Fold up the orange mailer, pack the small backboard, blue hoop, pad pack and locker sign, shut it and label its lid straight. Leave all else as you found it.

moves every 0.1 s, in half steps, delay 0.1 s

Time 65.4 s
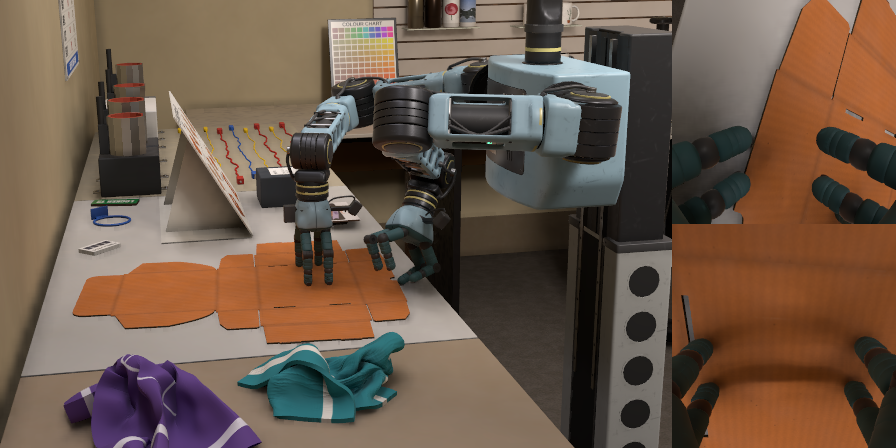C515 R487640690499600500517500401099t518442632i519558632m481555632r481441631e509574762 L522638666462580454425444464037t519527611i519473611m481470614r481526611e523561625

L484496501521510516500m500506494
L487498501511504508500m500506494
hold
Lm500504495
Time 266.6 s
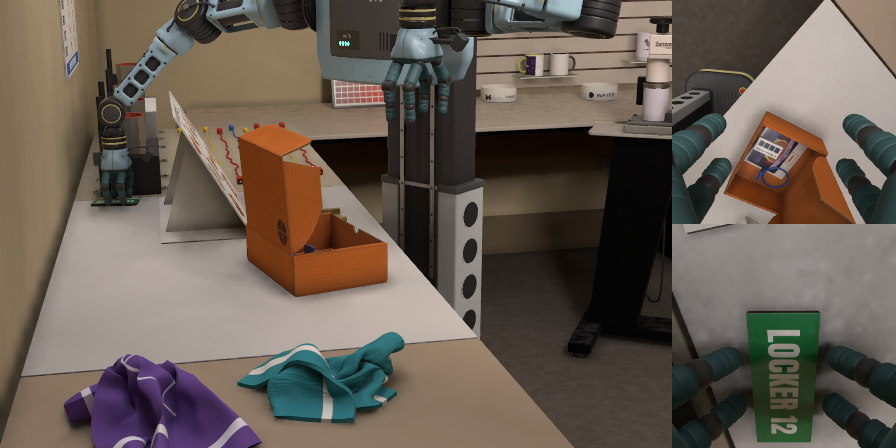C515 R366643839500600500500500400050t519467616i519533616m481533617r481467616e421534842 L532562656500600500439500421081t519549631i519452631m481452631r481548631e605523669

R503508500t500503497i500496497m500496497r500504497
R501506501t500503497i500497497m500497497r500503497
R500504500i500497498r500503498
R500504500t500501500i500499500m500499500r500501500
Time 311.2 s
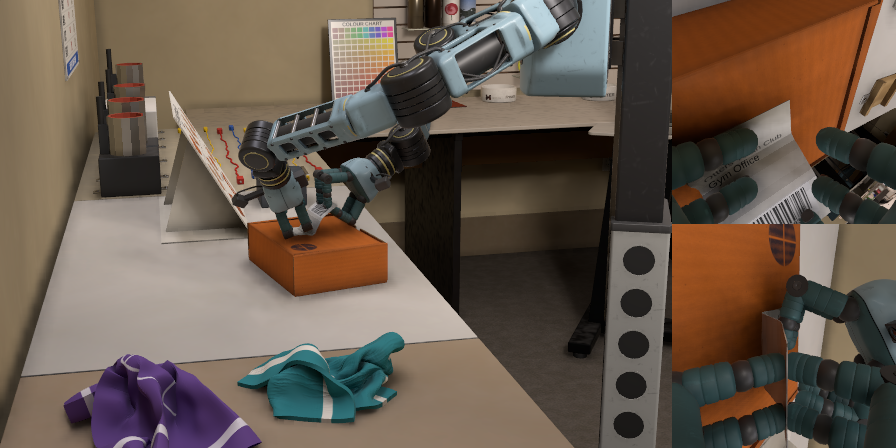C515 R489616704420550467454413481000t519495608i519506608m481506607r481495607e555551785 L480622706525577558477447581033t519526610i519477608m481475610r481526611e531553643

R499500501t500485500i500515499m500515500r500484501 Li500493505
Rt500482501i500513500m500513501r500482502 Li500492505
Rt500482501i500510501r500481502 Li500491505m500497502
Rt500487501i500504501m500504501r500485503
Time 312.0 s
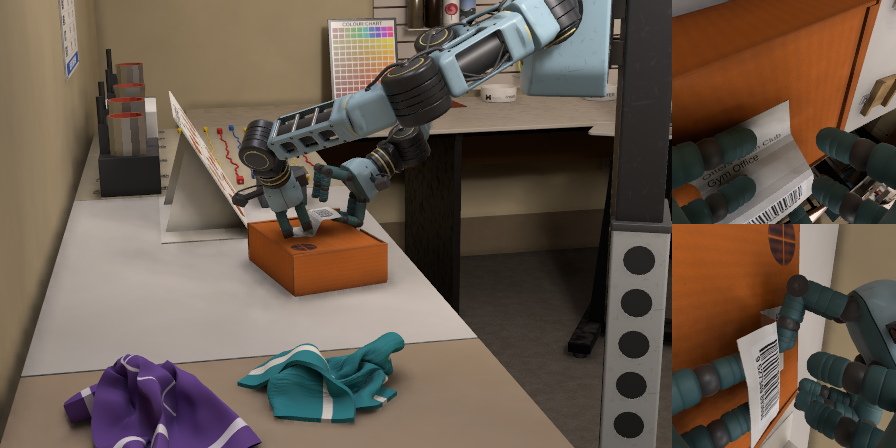C515 R489615704420550467454413481029t519476608i519521609m481521609r481476608e555552785 L480621706525578558477447582034t519526610i519477609m481474611r481526611e531553643

Rt500510495i500488492m500488492r500515492
Rt500508497i500494498m500494498r500509496 Li500487506
Rt500503499i500500504m500501504r500502501
Rt500500502i500505507m500505507r500496505 Li500486507
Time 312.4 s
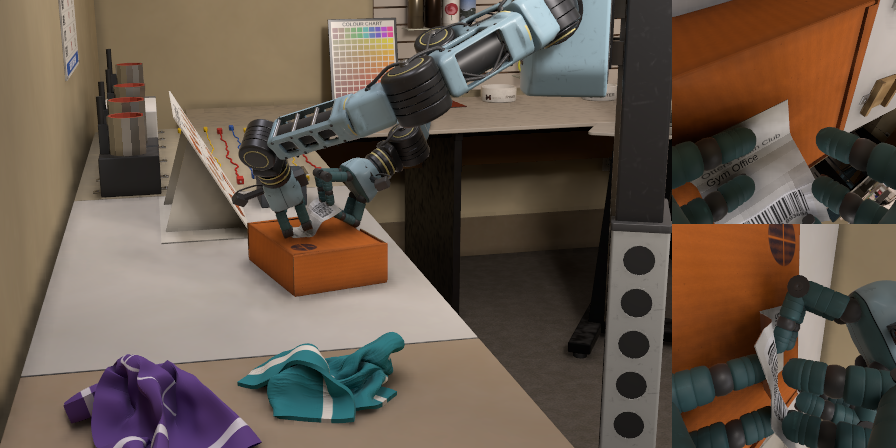C515 R489615704420550467454413481005t519485606i519507601m481506601r481489604e555552785 L479621706525578558477447582034t519526610i519476609m481473612r481526611e531553643

Ri500504506m500504506r500496505 Lm500498500
Li500485507m500499500
Rt500500501
Rt500501500i500500501m500500501 Li500485506m500499500
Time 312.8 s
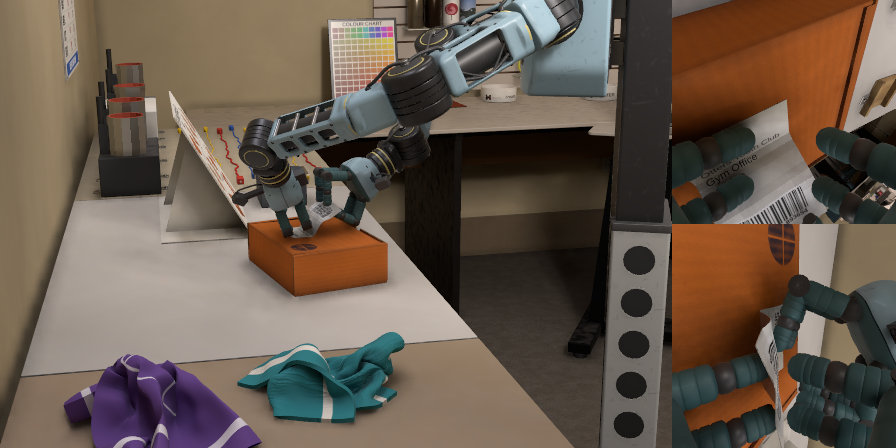C515 R489615704420550467454413481009t519485608i519510607m481510607r481489606e555551785 L479621706525578558478447582035t519526610i519475610m481473612r481526611e531552643

R501500501 L507512501501500504500i500484506
R504500501 L507514501501500516500m500499500
R507498504 L510514501501500524500i500483506
R511498506 L510516501501500530500m500499500
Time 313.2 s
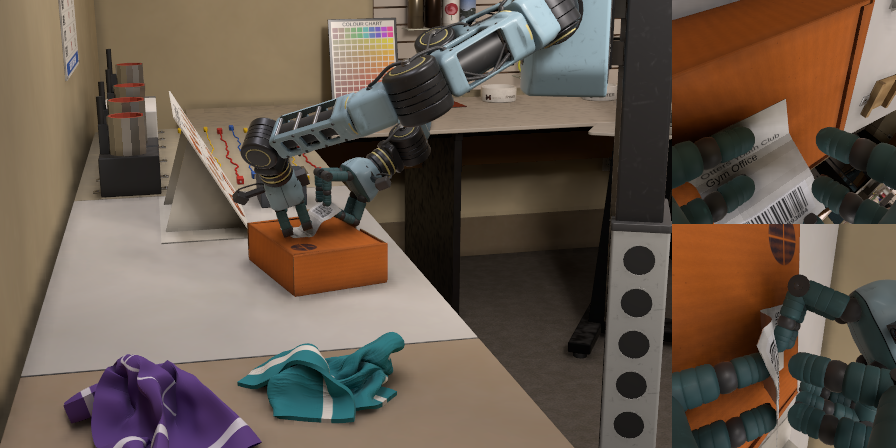C515 R490615704420550467454413481008t519486608i519510608m481510608r481488607e555552786 L480621706522579557480446582035t519526610i519475610m481473611r481526611e531552641

R514498506 L510516501501500530500
R520498508 L507514501501500527500m500500499
R524498510t500501500i500501501e497494514 L507514501501500521500i500482506m500499500
R527496513t500502499m500501501 L504512501501500516500
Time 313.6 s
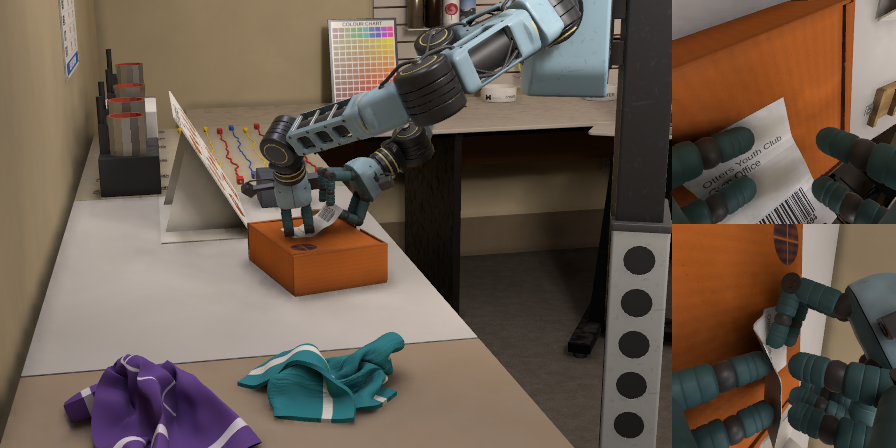C515 R491615705420550467454413481010t519484610i519510608m481510608r481485610e555552787 L480622706507582557490444582035t519526610i519475610m481475610r481526611e535551634

R528494511 L507512501504500510500i500482506m500497503
R531492511m500500501r500503498 Lm500496503
R528492508 Li500485506m500495504
R523492506i500499500 Li500485505
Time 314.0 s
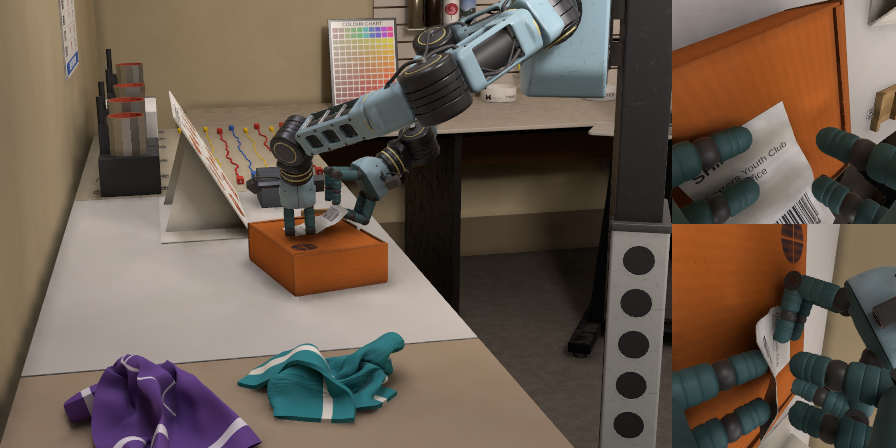C515 R495615706419549467454413481012t519483612i519511609m481511609r481483612e555551790 L481622706500582557494443582037t519526610i519474611m481477608r481526611e537550631

Rr500505496 Lm500493505
Rt500501496i500506500m500507500r500499498
Rt500496495i500511500m500511500r500493499 Lm500492505
R510496499i500510500 Lm500492505
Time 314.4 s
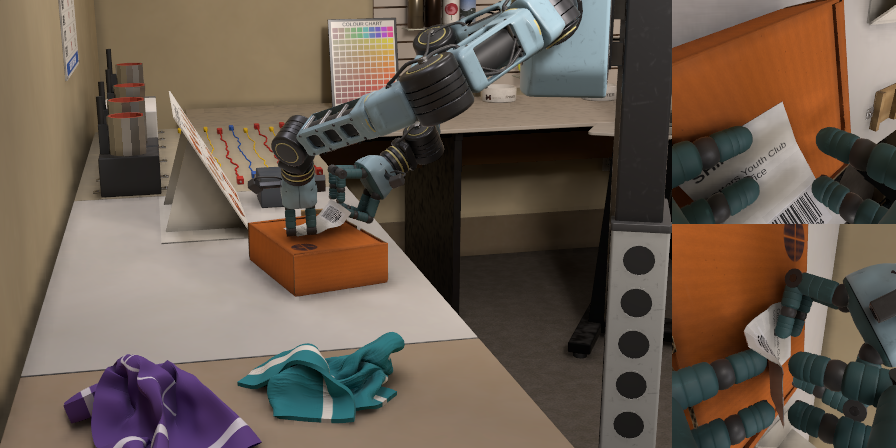C515 R496615707419549468454413481013t519482613i519511609m481511609r481486609e555551791 L481622706500582557494443582037t519526610i519474611m481476609r481526611e537550631

Rt500498494 Lm500491505
hold
Rt500501499 Li500485505
Rt500501501
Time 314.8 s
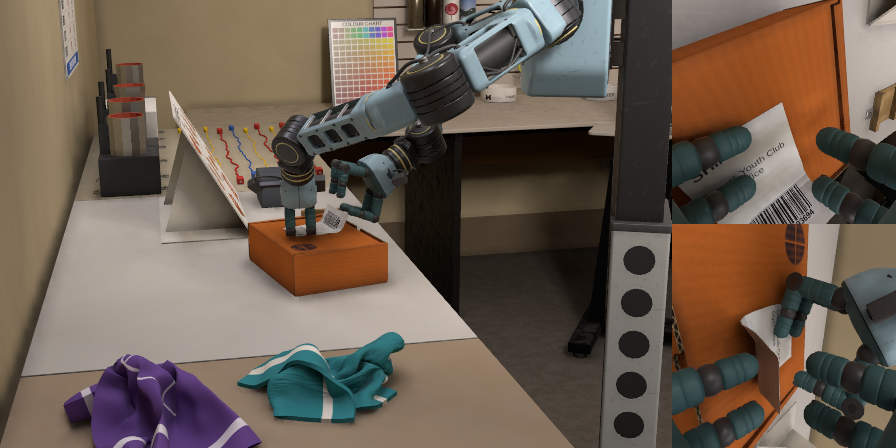C515 R498614707420549467454413481027t519478607i519521609m481521609r481479609e555551791 L481622706499582557495443582037t519526610i519473611m481474612r481526611e537550631

Rt500501502
Lm500494502
Lm500494501
L499512499i500486504m500495501
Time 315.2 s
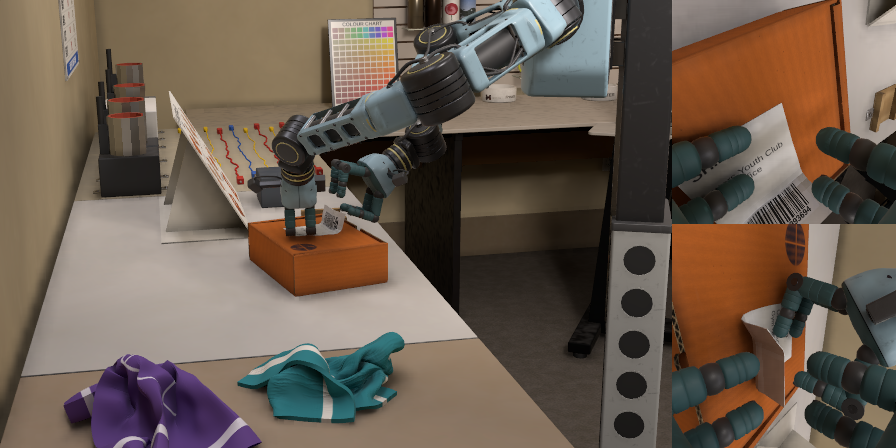C515 R497614707420550467454413481026t519478609i519521609m481521609r481479609e555551791 L481622706499582557495443582037t519526610i519473611m481472612r481526611e537550631

L496512496
L492510494
L489510494m500496500
L489510494501502499500
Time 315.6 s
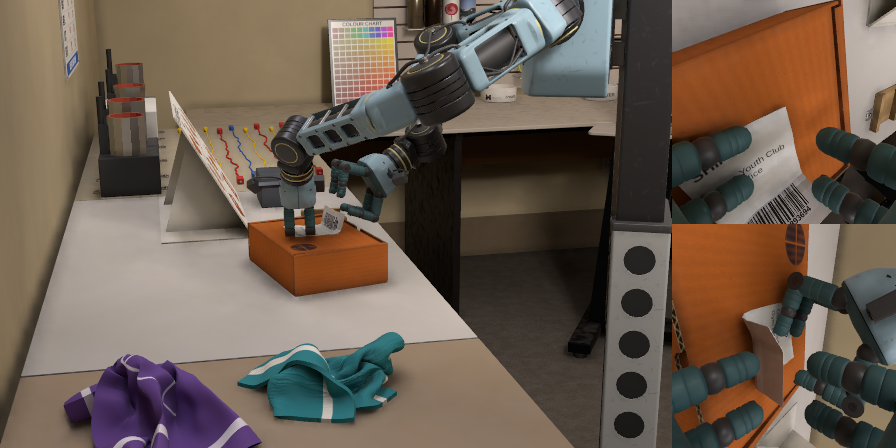C515 R498614707420550467454413481026t519478609i519521609m481521609r481479609e555551791 L480622706499582557495443582037t519526610i519473611m481472612r481526611e537551632

L489508494
L490508496
L493508496m500496500
hold
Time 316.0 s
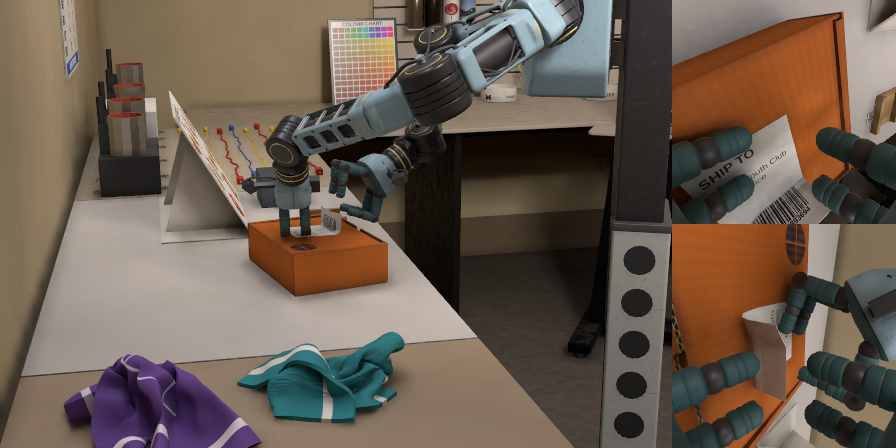C515 R497614707420550467454413481026t519479609i519521609m481521609r481479609e555551791 L478622705500582557495443582037t519526610i519473611m481472612r481526611e536551633

Lm500497500
L500508500501500499500
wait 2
R511480514501500499500 L507510504500490503500m500497499
R520462534503500494500t500496501i500505501m500505501r500495501 L517510511497480506500m500498499
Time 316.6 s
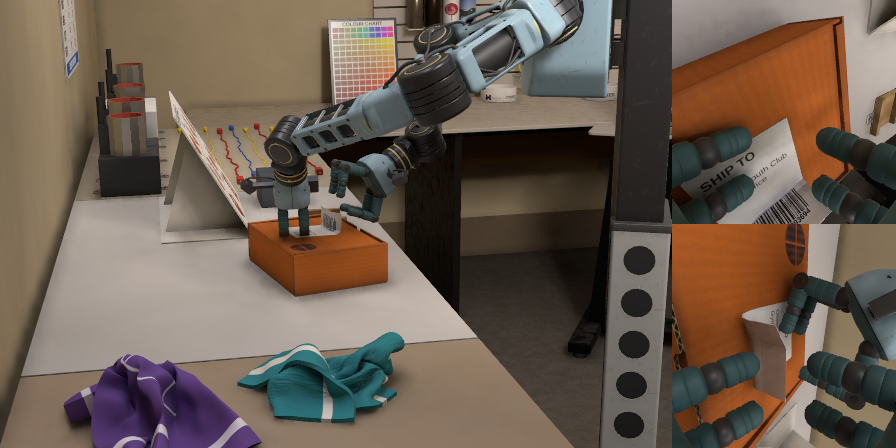C515 R498614707420550467454413481026t519478609i519521609m481521609r481479609e555551791 L478622705499582557494443582037t519526610i519473611m481473612r481526611e536551633

R511452568508500480500t500484510i500518512m500518512r500482512e489432565 L525512517493472504500
R496454598513500467500t500476520i500527522m500527522r500473522e490406578 L531510520492468500500
R476460617518500456500t500463519i500537519m500537519r500463519e494390574 L533510521494466497500
R465468626521500450500t500471512i500529512m500529512r500472512e501384564 L531510520496466496500m500498500
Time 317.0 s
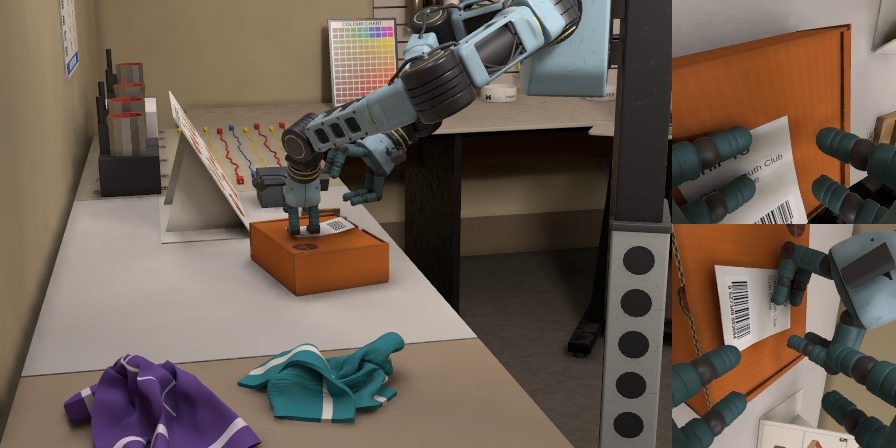C515 R499608717425558469446419477053t519465620i519534619m481534620r481465620e554541801 L479623707489585552485447583037t519526610i519473611m481474611r481526611e538549630

R455472627521500448500e504386541 L531510517496472496500m500499501e504502496
R453474626520502449500t500492500i500510500m500510500r500490500 L533508516497478497500m500500501e500498497
R455472616518502453500i500505500m500505500r500495500 L535508516500486497500m500500501
R459474603517502458500 L535508516m500500499
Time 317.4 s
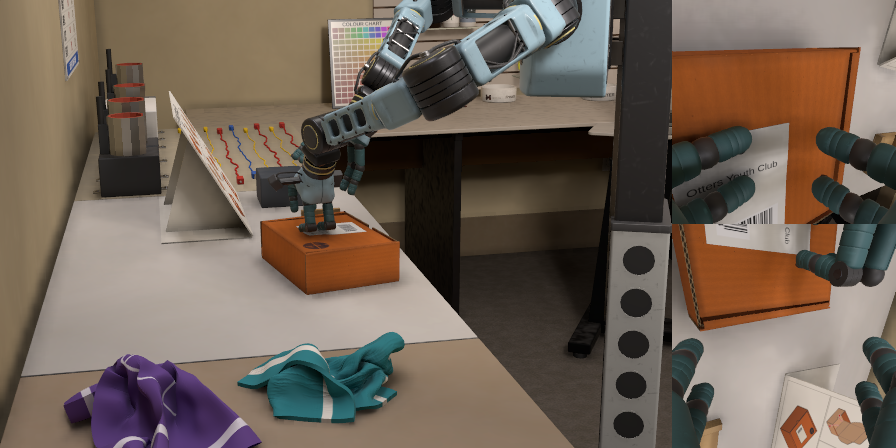C515 R493604739446581478425441468111t519436631i519563631m481563631r481437631e554523810 L483623709481587546470450581037t519526610i519473611m481473611r481526611e539548628

R469480582513500465500 L537508514m500500499
R477486562510500473500 L535508516
R487492538506500483500 L535508516i500486504
L534508514
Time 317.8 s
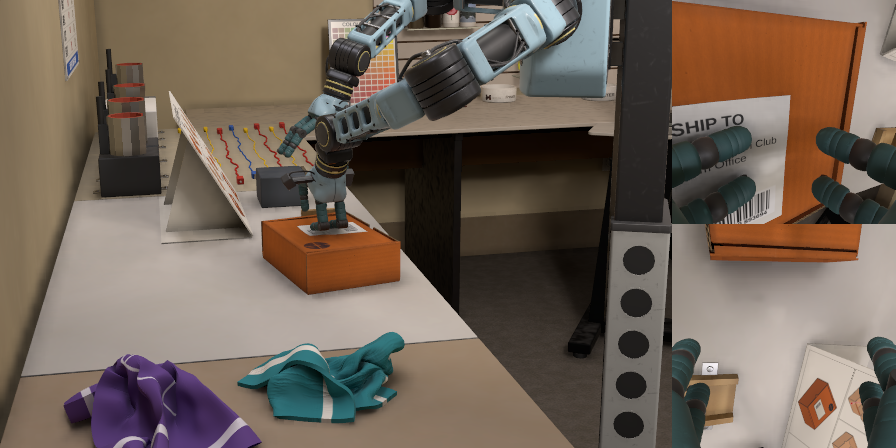C515 R487601754465592486415462465112t519434631i519566631m481566631r481434631e555518812 L489623711480587546468450580037t519526610i519473611m481474610r481526611e539547627

L533508513
L527508510
L520506508
hold
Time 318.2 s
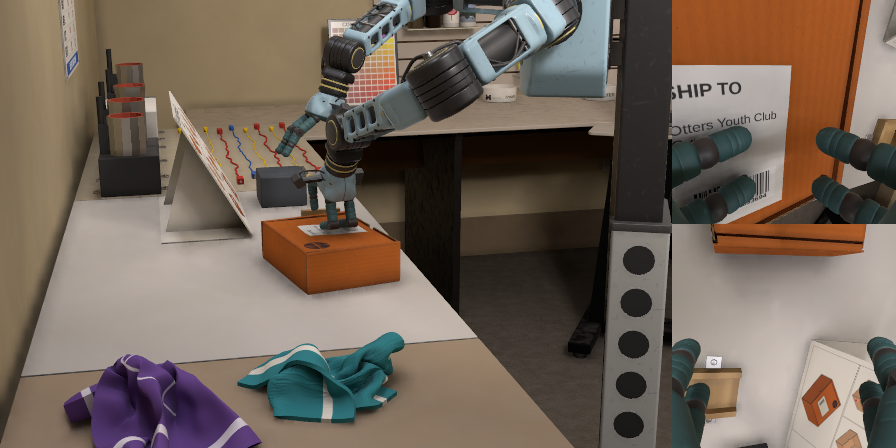C515 R486601756468594487413466464112t519434631i519566631m481566631r481434631e555519812 L493623713480587546468450580037t519526610i519473611m481474610r481526611e540547627

Li500487504
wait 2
L508494500501502499500
L513482501501504499500
L520480517
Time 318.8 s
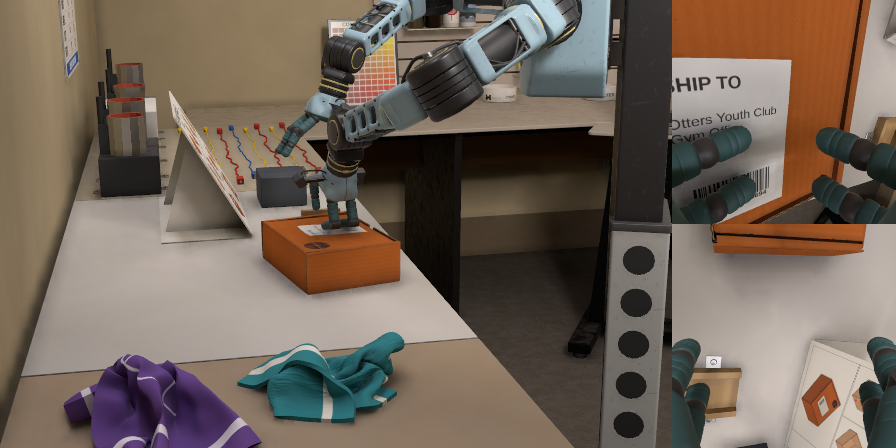C515 R486601756468594487413465464112t519434631i519566631m481566631r481434631e555519812 L494623714480587546468450580038t519526610i519473612m481474610r481526611e540547626

L525488537i500490501
L521500544i500501497
L513512538i500505496
L506516523i500505496
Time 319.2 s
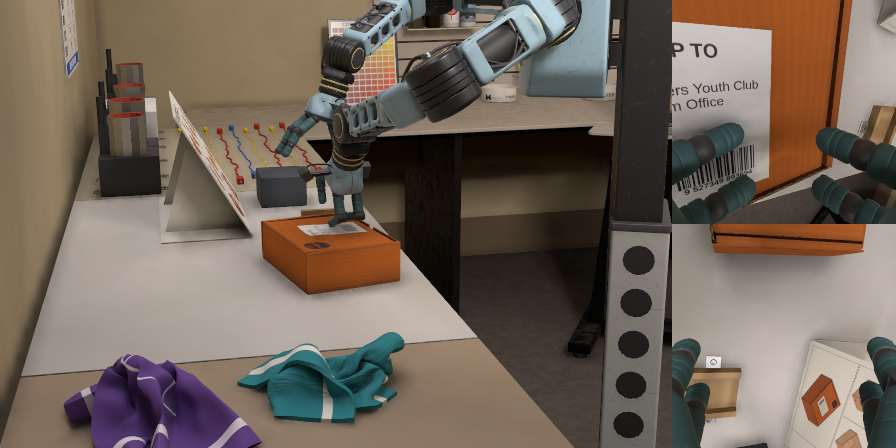C515 R486601756468594487413466464112t519434631i519566631m481566631r481434631e555519812 L497621717482587547469450581042t519526610i519468616m481474610r481526611e540548628

L506516508
L508510489
L513504476
L517502463i500499500
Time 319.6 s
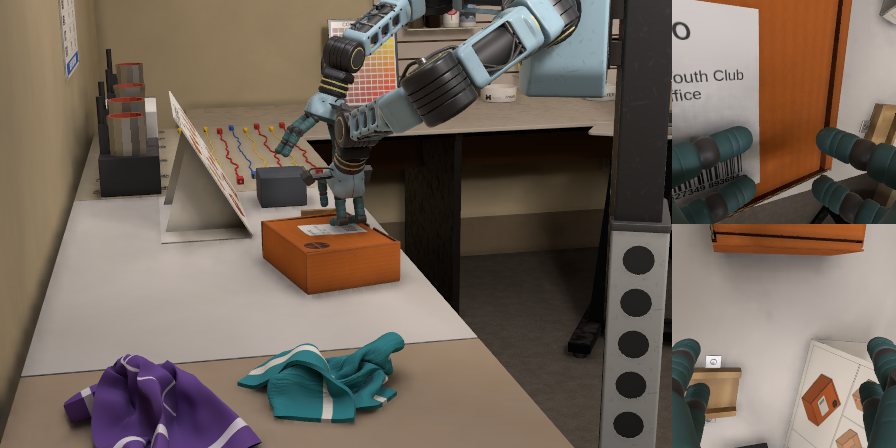C515 R486601756468594487413466464112t519434631i519566631m481566631r481434631e555519812 L498624720482587547469450581036t519526610i519474611m481474610r481526611e539550629

L518500459
L520500458i500498501
L518500462i500497501m500499501
L514500472
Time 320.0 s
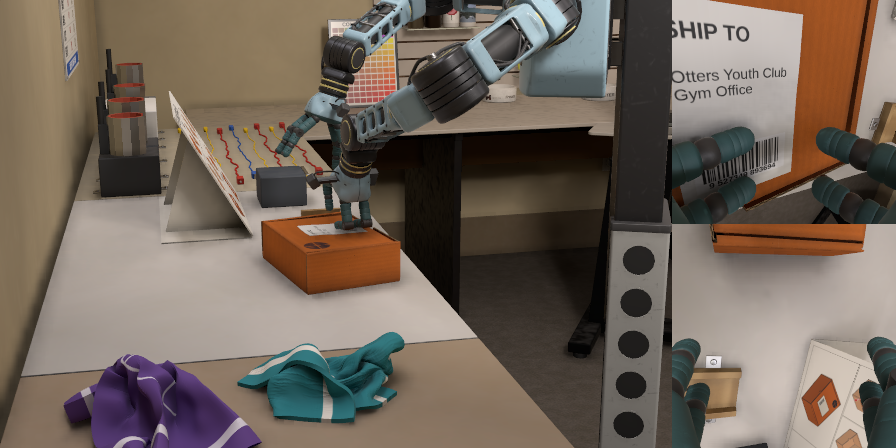C515 R486601756468594487413465464112t519434631i519566631m481566631r481434631e555519812 L500624714481587547469450581035t519526610i519475610m481474610r481526611e543547624

L508500483
Li500497501
hold
L503500500i500497502
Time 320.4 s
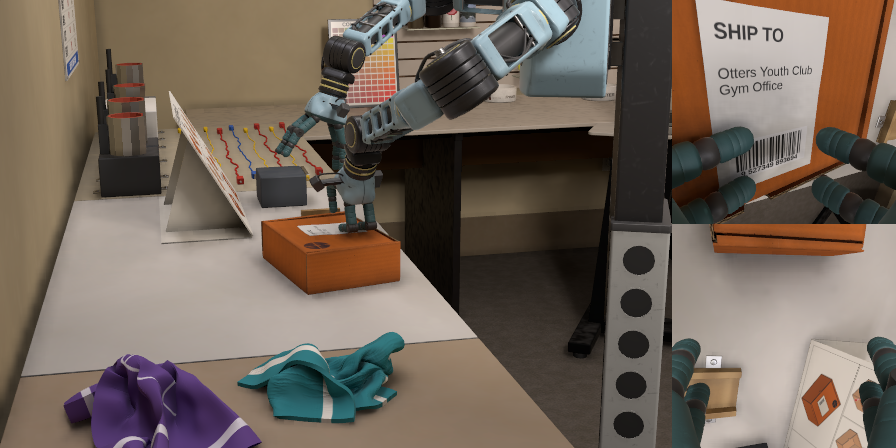C515 R486601756468594487413465464112t519434631i519566631m481566631r481434631e555519812 L502624709482587547469450581036t519526610i519474610m481474611r481526611e545546621

Li500496502
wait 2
L503484500
L503464494t500505504i500490506m500494504r500505504
L510436467499500499500t500515516i500478519m500482519r500518519
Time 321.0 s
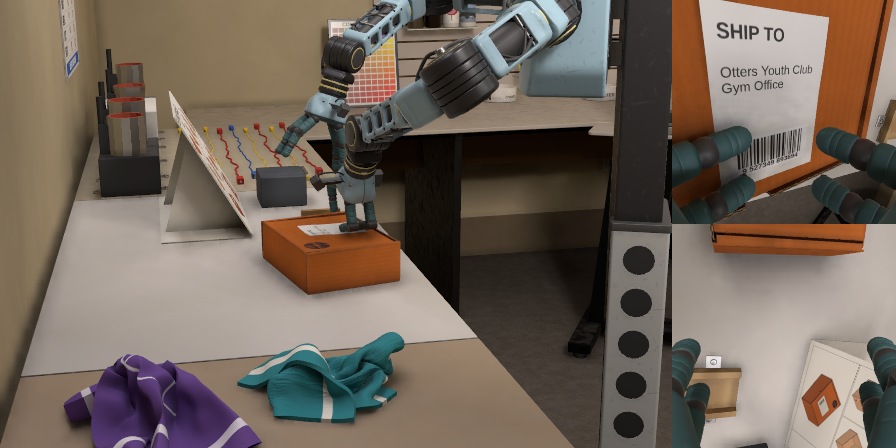C515 R486601756468594487413466464112t519434631i519566631m481566631r481434631e555519812 L502622709482587547468450581038t519526611i519473612m481473611r481526611e545545621

L517420435494500497500t500529520i500472519m500472520r500528520
L523418404487500496500t500532515i500471514m500469515r500532515
R504498501 L525428387482500493500t500522507m500478506r500522506
L524442377476500490500t500512501i500487501m500485501r500515501
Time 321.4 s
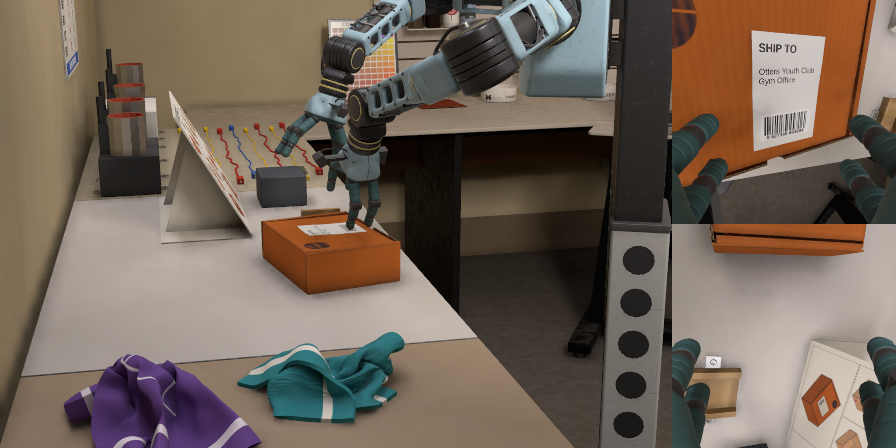C515 R486601756468594487413466464112t519434631i519566631m481566631r481434631e555519812 L504611700482588544468453582090t519553630i519447630m481449630r481551630e552536614

L521452374473500487500t500505500
L520460381473502487500
L520464393475502489500
L518472414479500490500
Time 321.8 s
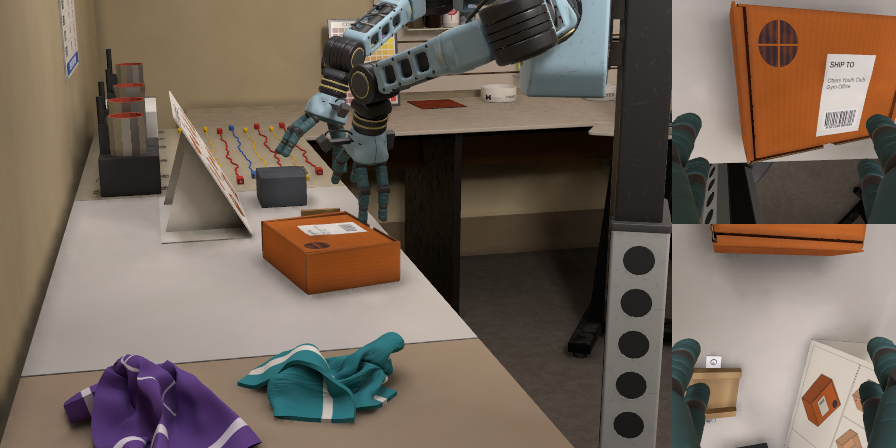C515 R486601756468594487413466464112t519434631i519566631m481566631r481434631e555519812 L508602675488595529465469588112t519566631i519434631m481434631r481566631e564526607

L514478435483500492500
L508488460489500494500
L504494482
hold
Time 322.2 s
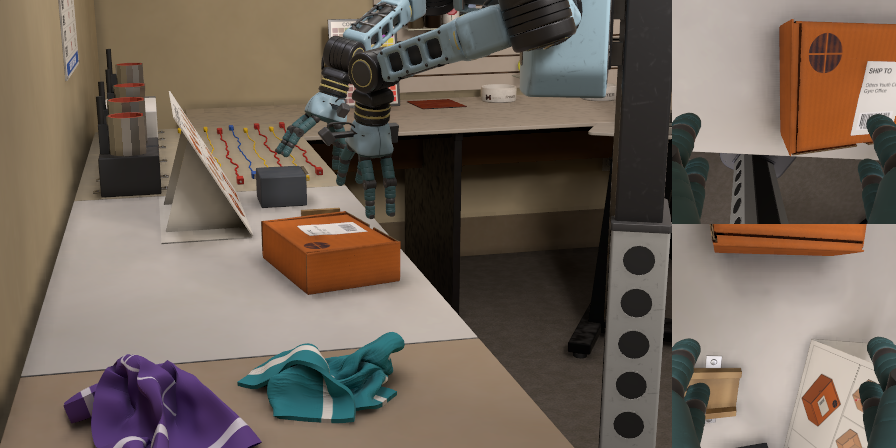C515 R486601756468594487413465464112t519434631i519566631m481566631r481434631e555519812 L510598665492597521464478591112t519566631i519434631m481434631r481566631e570521606

L503498500
hold
hold
hold
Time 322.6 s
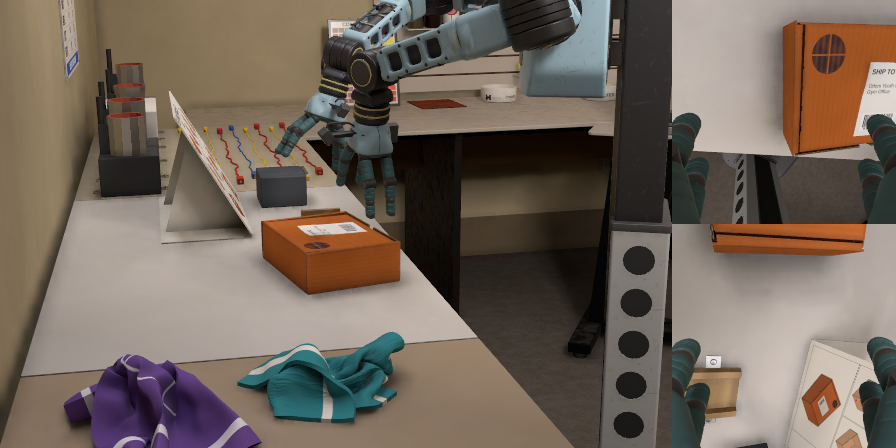C515 R486601756468594487413466464112t519434631i519566631m481566631r481434631e555519812 L510598664492598520464479591112t519566631i519434631m481434631r481566631e570521606

hold
hold
hold
hold
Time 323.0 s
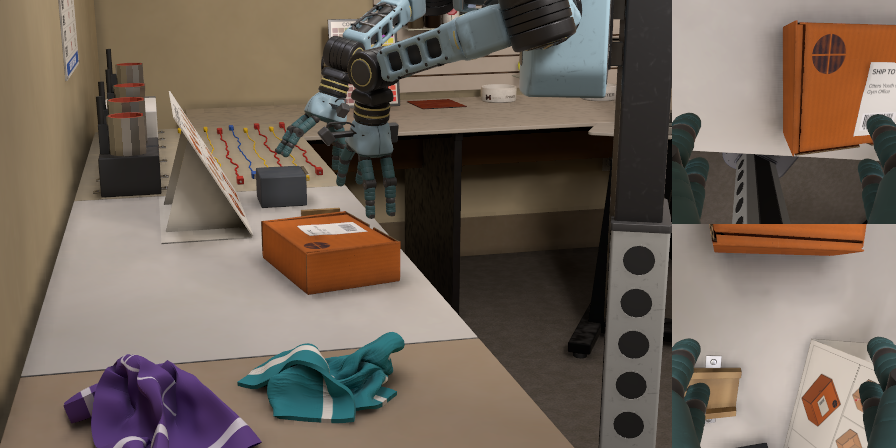C515 R486601756468594487413466464112t519434631i519566631m481566631r481434631e555519812 L510598664492598520464479591112t519566631i519434631m481434631r481566631e570521606

done
